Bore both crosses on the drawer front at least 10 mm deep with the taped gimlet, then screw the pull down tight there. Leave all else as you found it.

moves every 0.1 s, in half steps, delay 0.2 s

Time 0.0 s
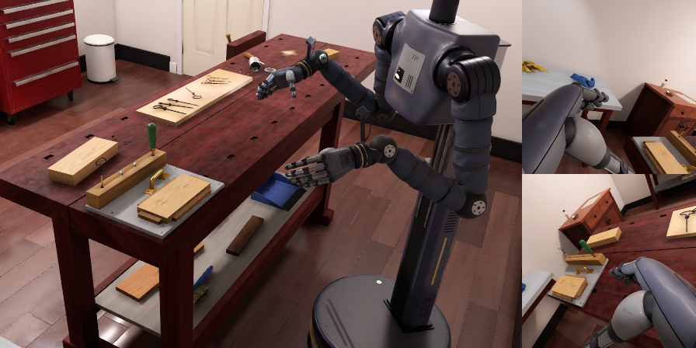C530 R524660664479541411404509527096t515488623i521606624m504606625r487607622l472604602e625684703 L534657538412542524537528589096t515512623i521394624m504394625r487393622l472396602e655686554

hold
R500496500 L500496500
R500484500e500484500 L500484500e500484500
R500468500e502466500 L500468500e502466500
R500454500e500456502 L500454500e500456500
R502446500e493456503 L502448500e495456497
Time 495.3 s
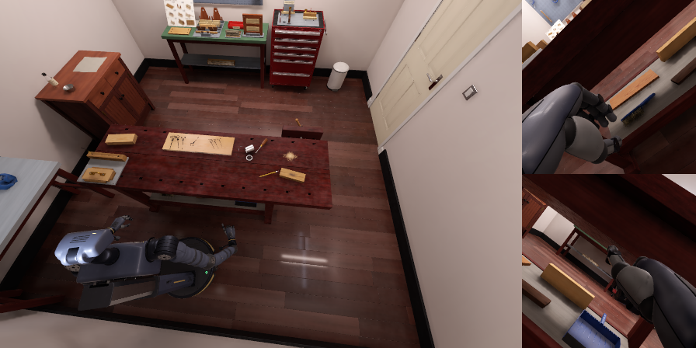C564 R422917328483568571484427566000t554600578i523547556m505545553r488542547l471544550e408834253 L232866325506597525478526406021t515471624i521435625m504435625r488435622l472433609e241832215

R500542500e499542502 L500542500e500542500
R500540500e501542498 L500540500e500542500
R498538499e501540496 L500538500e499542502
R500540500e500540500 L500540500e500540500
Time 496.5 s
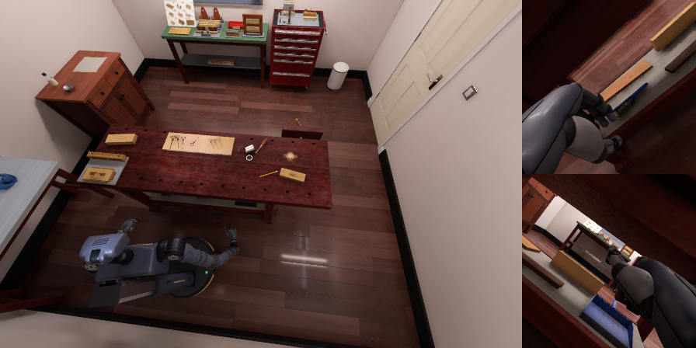C564 R422943327483568571484427566000t554600578i523547556m505545553r488542547l471544550e408860253 L232892325506597525478526406021t515471624i521435625m504435625r488435622l472433609e241859215

R501520498e505524486 L500520500e497530501
R501512498e502514494 L500514500e499518502
R500508500e499508502 L500508500e500506500
hold
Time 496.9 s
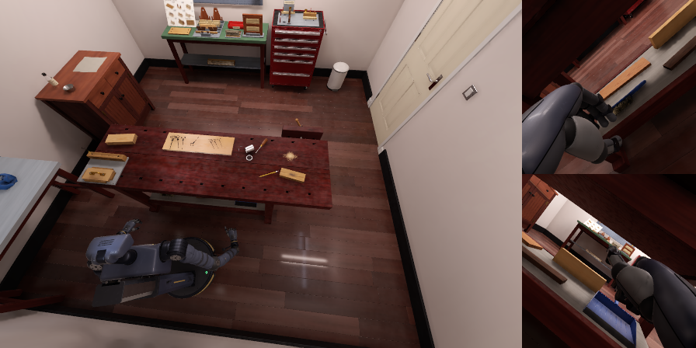C564 R422948327483568571484427566000t554600578i523547556m505545553r488542547l471544550e408867250 L232897325506597525478526406021t515471624i521435625m504435625r488435622l472433609e240867215

hold
hold
R500502500 L500504500
R500508500e502510501 L500510500e500510500
R500518500e500520500 L500518500e500520500
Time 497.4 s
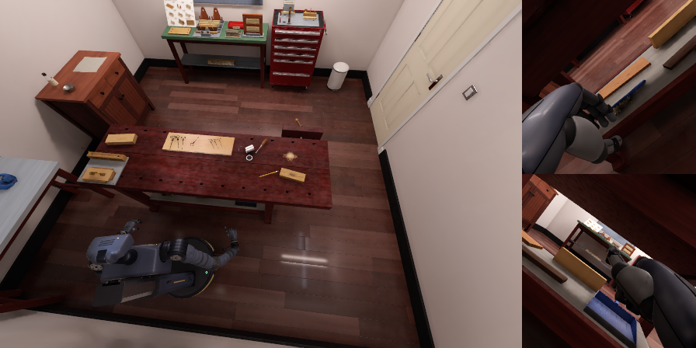C564 R422949327483568571484427566000t554600578i523547556m505545553r488542547l471544550e408868250 L232898325506597525478526406021t515471624i521435625m504435625r488435622l472433609e240868215

R500528500e500528500 L500528500e500530500
R500536500e500536500 L500534500e500536500
R500542500e499542504 L500544500e500542500
R500550500e497546515 L500550500e503542499
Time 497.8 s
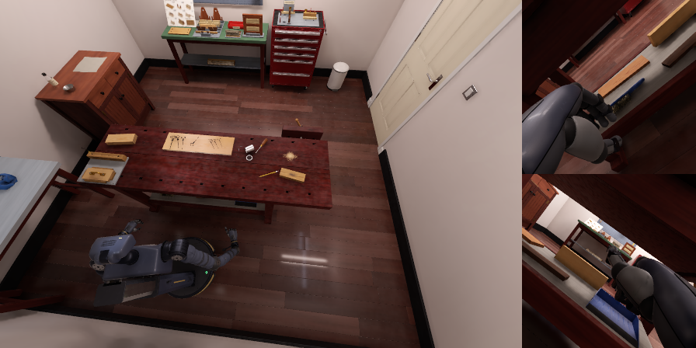C564 R422954327483568571484427566000t554600578i523547556m505545553r488542547l471544550e408872251 L232903325506597525478526406021t515471624i521435625m504435625r488435622l472433609e240871215

R500552500e496548519 L500552500e503540499
R500546500e499544509 L500546500e500540500
R500540500e500540500 L500540500e500540500
R500538500e500540500 L498538499e500540500
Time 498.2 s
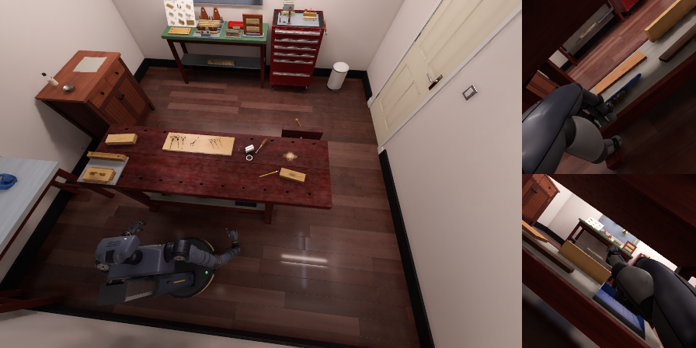C564 R422965327483568571484427566000t554600578i523547556m505545553r488542547l471544550e408882253 L232914325506597525478525406021t515471624i521435625m504435625r488435622l472433609e241880215

R500538500e501540498 L500538500e500540500
R500540500e500540500 L500540500e500540500
R500540500e500540500 L500540500e500540500
R500538500e501540498 L500538500e500540500
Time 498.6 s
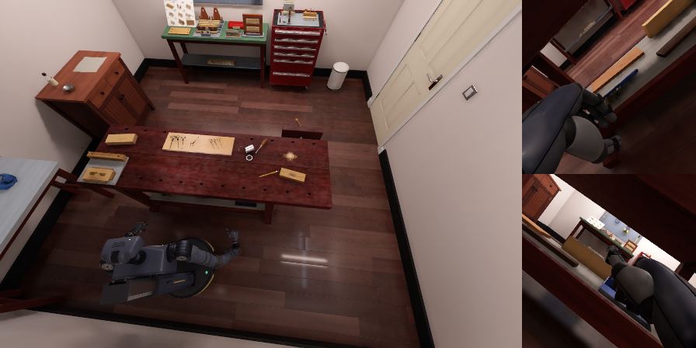C564 R422973327483568571484427566000t554600578i523547556m505545553r488542547l471544550e408890253 L232922325506597525478526406021t515471624i521435625m504435625r488435622l472433609e241889215

R500538500e501538496 L500538500e499540502
R500540500e500542500 L500540500e500540500
R500540500e501542503 L500540500e500540500
R500540500e500540500 L500540500e500540500
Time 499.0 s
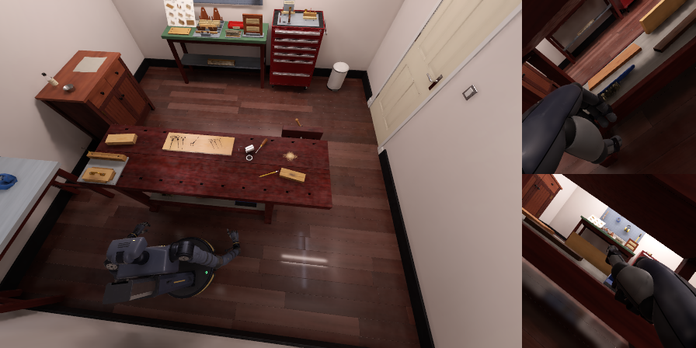C564 R422982327483568571484427566000t554600578i523547556m505545553r488542547l471544550e408899253 L232931325506597525478526406021t515471624i521435625m504435625r488435622l472433609e241897215

R500542500e501542503 L500542500e500540500
R500540500e500540500 L500540500e500542500
R500536500e501538496 L500538500e499540502
R500538500e501540498 L500538500e500540500
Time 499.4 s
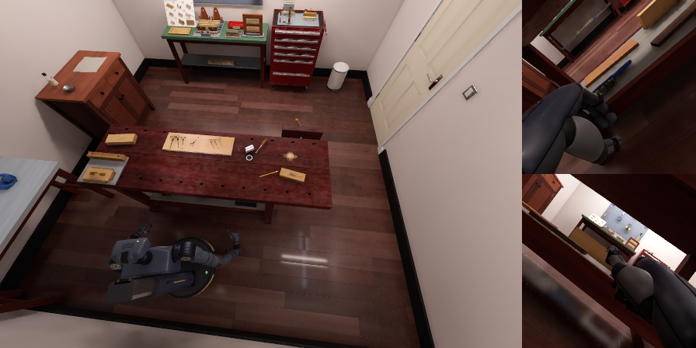C564 R422991327483568571484427566000t554600578i523547556m505545553r488542547l471544550e408908253 L232940325506597525478526406021t515471624i521435625m504435625r488435622l472433609e241906215

R500542500e501542503 L500540500e500540500
R500542500e501542503 L500540500e500542500
R500538500e501540498 L500538500e497540501
R500538500e501540498 L500540500e500540500
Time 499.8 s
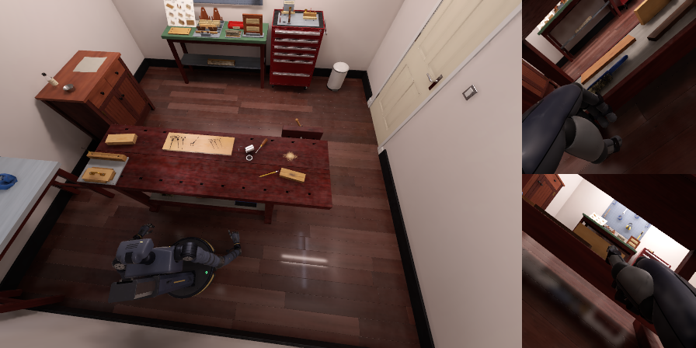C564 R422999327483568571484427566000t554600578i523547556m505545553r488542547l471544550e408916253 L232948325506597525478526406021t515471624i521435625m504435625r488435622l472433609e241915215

R500540500e500540500 L500540500e500540500
R500540500e500540500 L500540500e500540500
R500538500e500540500 L500538500e500540500
R500538500e501540498 L500538500e500540500
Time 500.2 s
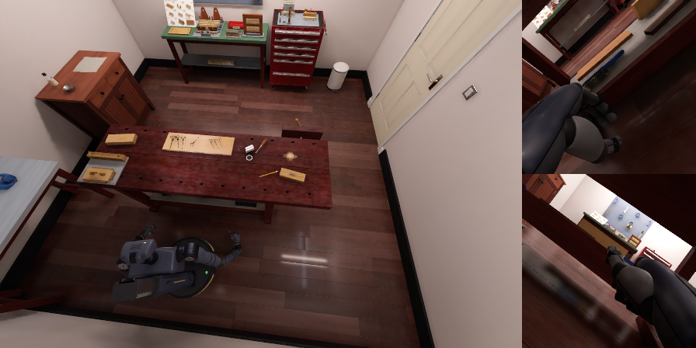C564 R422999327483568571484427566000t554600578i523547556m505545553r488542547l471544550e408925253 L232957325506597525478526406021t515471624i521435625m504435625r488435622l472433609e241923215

R500534500e502536489 L500532500e497540501
R500524500e504530481 L500524500e497538501
R500514500e502518487 L498516499e499524502
Re501508498 Le500510500
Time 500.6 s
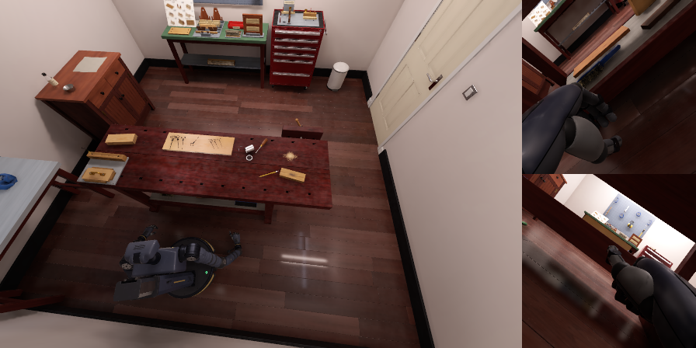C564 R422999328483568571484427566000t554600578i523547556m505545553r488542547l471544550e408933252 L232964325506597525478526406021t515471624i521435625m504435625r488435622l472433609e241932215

L500502500
hold
R500502500
hold
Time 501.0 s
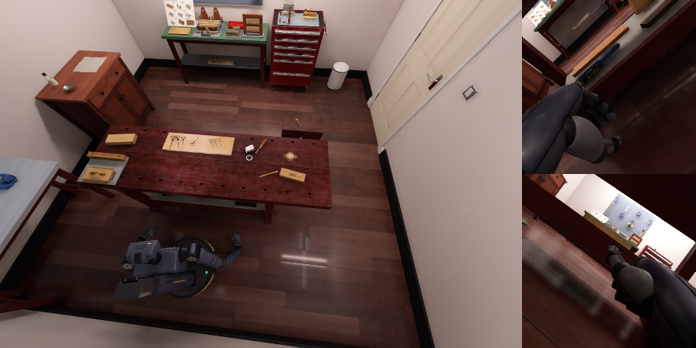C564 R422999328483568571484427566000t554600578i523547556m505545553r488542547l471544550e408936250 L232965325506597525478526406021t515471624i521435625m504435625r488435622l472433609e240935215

hold
R501500503
R502502508499502497500
R503502514499504494500
R503502521498508492500
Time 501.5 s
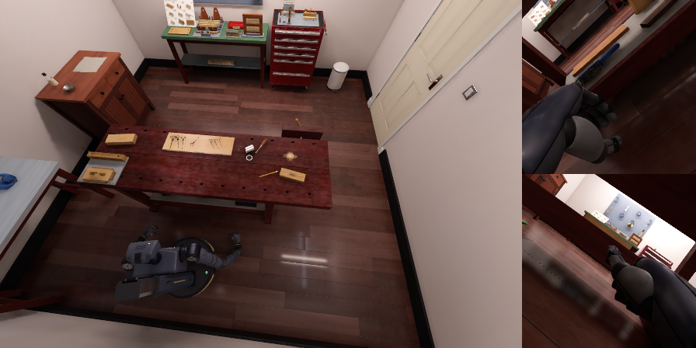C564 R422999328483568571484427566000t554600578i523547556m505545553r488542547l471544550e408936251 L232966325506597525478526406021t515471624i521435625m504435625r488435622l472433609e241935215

R504500529496510488500
R505500535495512487500e499498487
R505498539493514486500e500498486
R503496541490514483500e497498486
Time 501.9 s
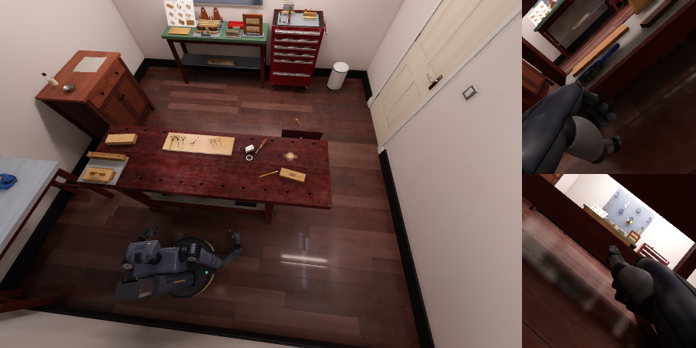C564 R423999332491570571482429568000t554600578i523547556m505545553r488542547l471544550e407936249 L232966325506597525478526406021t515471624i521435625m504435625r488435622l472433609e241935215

R501494542488514482500e494498484
R496490541487516484500e494498484
R491486538484514484500e492498483
R487482533480512486500e491496482
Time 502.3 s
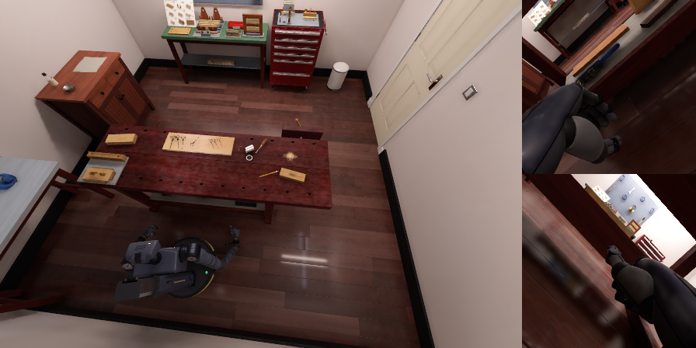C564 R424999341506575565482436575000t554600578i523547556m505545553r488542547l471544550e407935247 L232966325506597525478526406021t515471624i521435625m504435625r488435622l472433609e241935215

R482478526477510487500e492498480
R476470525477510491500e490498479
R470458523478510497500e486500481
R462446520479508505500
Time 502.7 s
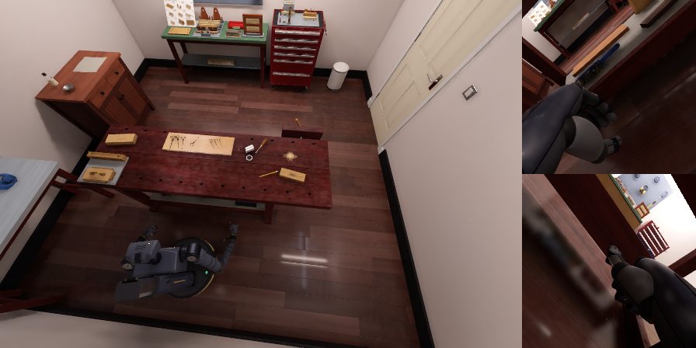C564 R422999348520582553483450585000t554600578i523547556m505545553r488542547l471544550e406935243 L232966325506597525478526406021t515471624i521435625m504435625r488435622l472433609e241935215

R452436518482504512500e482500483
R442428511483498518500e481502485
R433424503483490518500e481502485
R424424494484482516500e483500486
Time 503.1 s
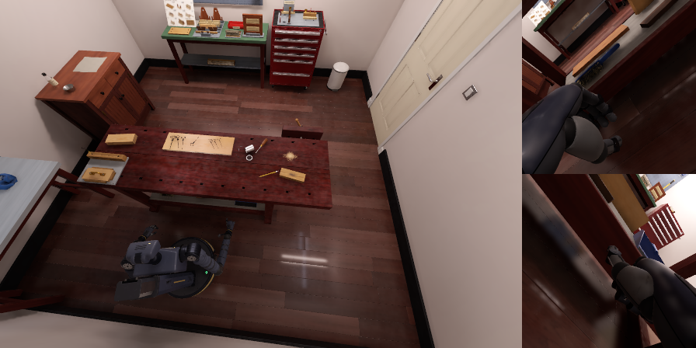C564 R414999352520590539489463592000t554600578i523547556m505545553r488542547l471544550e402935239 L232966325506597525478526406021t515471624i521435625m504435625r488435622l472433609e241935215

R423424489487478515500e485500487
R426424481490474515500e486500488
R431428477491472513500e490500490
R438436474493472510500e491498492
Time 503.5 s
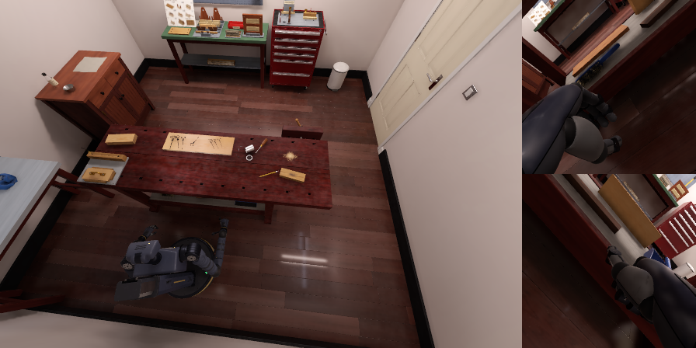C564 R398986351505595530482472594000t554600578i523547556m505545553r488542547l471544550e398935235 L232966325506597525478526406021t515471624i521435625m504435625r488435622l472433609e241935215

R445444474495474507500e493498493
R455454477498478506500e495500494
R466464482499484504500e496500495
R477476487498488503500e498500499
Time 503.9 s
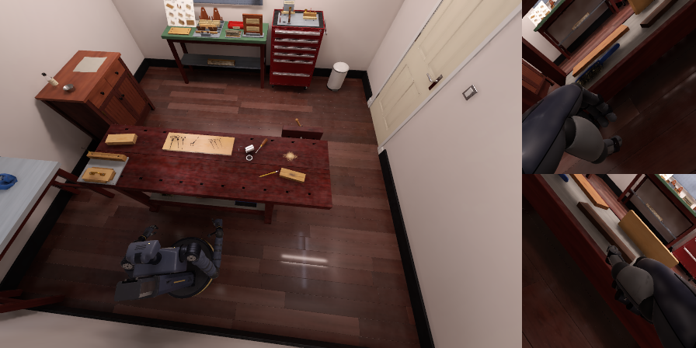C564 R383971345493597525465474590000t554600578i523547556m505545553r488542547l471544550e395935233 L232966325506597525478526406021t515471624i521435625m504435625r488435622l472433609e241935215

R488488492
hold
R500500500
hold
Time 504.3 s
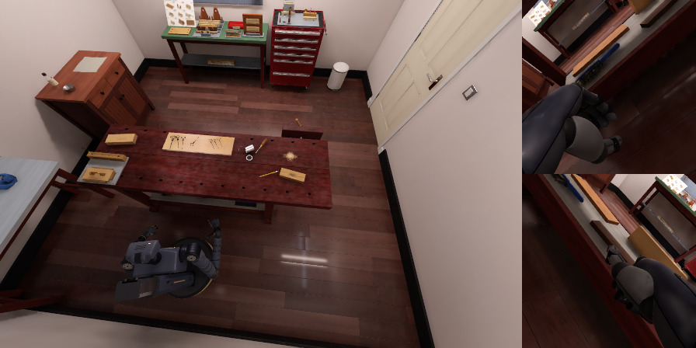C564 R378966342489597523458474587000t554600578i523547556m505545553r488542547l471544550e394935233 L232966325506597525478526406021t515471624i521435625m504435625r488435622l472433609e241935215

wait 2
B500500496
B500500490
B500500482
B500500476
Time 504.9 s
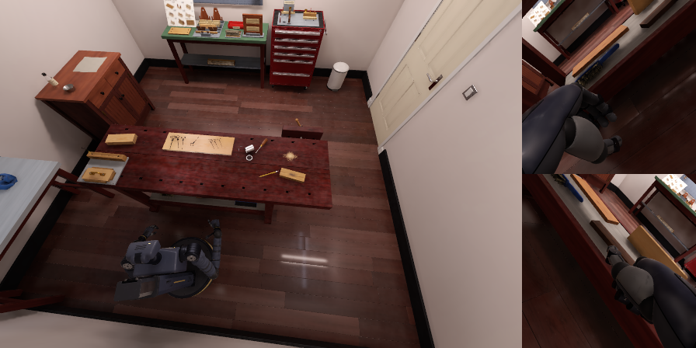C564 R379966341489597523459474587000t554600578i523547556m505545553r488542547l471544550e395935232 L233966326506597525478526406021t515471624i521435625m504435625r488435622l472433609e240935215

L502500501 B500500471
R501500498 B500500465
B500500459
B500500454
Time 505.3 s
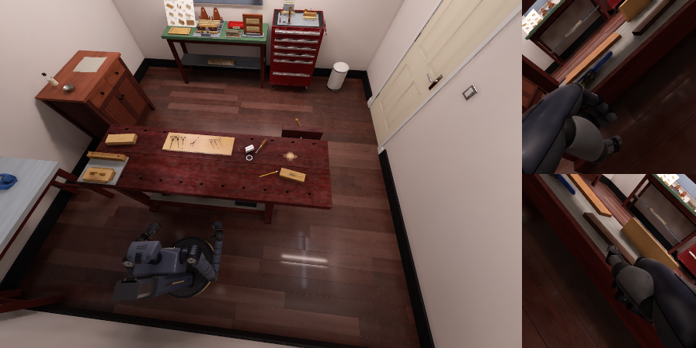C564 R386966336490597524465474590000t554600578i523547556m505545553r488542547l471544550e393935227 L239966332508597524471526408021t515471624i521435625m504435625r488435622l472433609e239935220

B500500450
B500500444
L502500501 B500500439
B500500435
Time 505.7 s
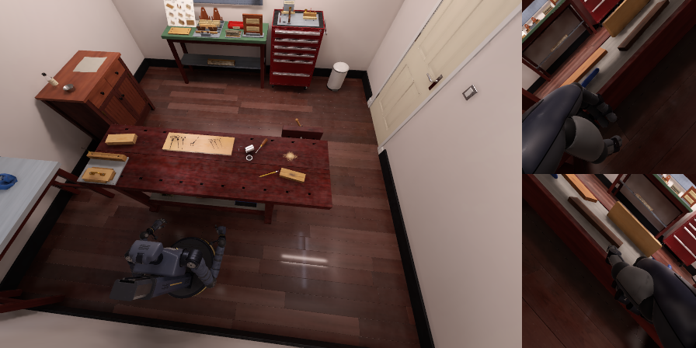C564 R398966325494597525478474594000t554600578i523547556m505545553r488542547l471544550e390935217 L252966342511597523458526413021t515471624i521435625m504435625r488435622l472433609e236935231

R503500499 B500500432
B500500428
B500500425
B500500422
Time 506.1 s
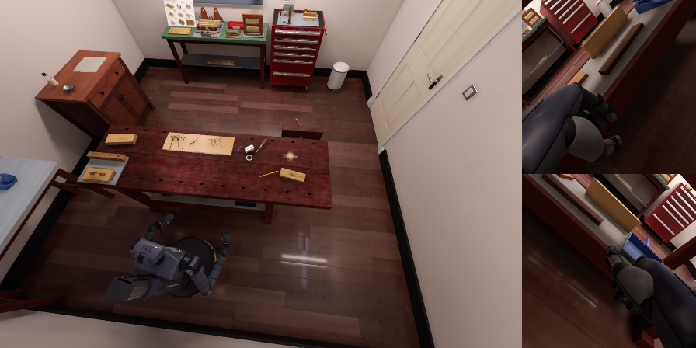C564 R412966307499597526498474597000t554600578i523547556m505545553r488542547l471544550e383935203 L273966352516597520441526423021t515471624i521435625m504435625r488435622l472433609e235935247

B500500419
B500500417
B500500416
B500500415
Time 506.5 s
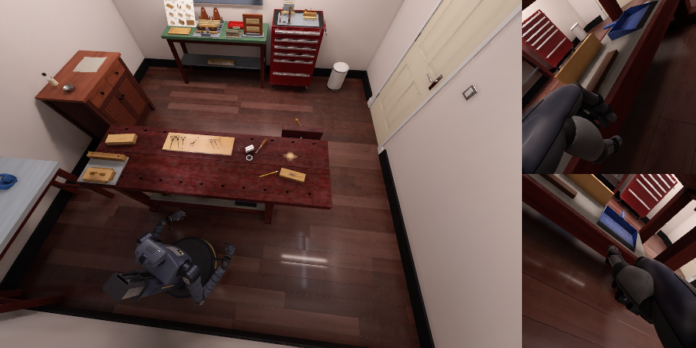C564 R424966282505597525520474594000t554600578i523547556m505545553r488542547l471544550e372935188 L299966359520597516425525439021t515471624i521435625m504435625r488435622l472433609e237935265

B500500414
B500500414
B500500414
B500500415
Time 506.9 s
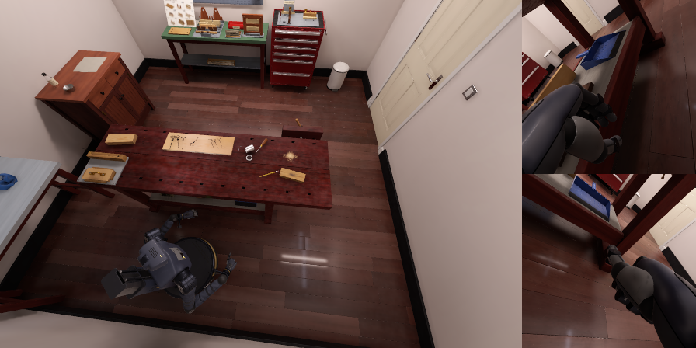C564 R430966253511597523544474586000t554600578i523547556m505545553r488542547l471544550e355935175 L328966360523597510412525460021t515471624i521435625m504435625r488435622l472433609e244935284

B500500416
B500500417
B500500419
B500500422
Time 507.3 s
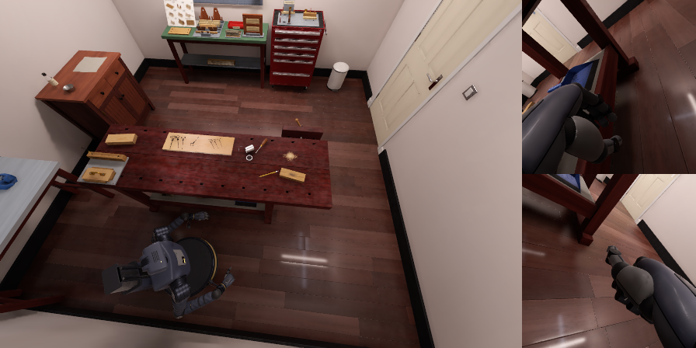C564 R428966224517597519564474572000t554600578i523547556m505545553r488542547l471544550e336935168 L357966353525597504405525484021t515471624i521435625m504435625r488435622l472433609e257935301

B500500426
B500500429
B500500433
B500500436
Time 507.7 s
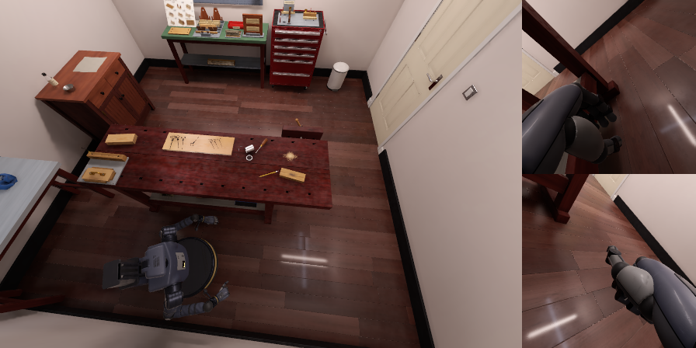C564 R420966199521597515579474556000t554600578i523547556m505545553r488542547l471544550e317935165 L380966340525597498404525506021t515471624i521435625m504435625r488435622l472433609e271935313

B500500441
B500500446
B500500451
R501500503 B500500456
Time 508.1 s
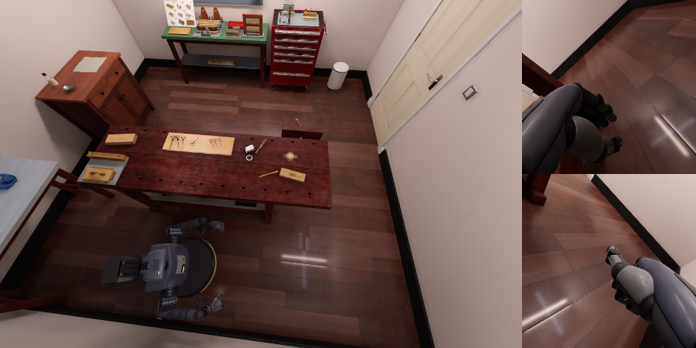C564 R409966180523597511588474540000t554600578i523547556m505545553r488542547l471544550e301935166 L397966326525597493406525524021t515471624i521435625m504435625r488435622l472433609e285935321

L499500502 B500500461
B500500467
B500500473
B500500479
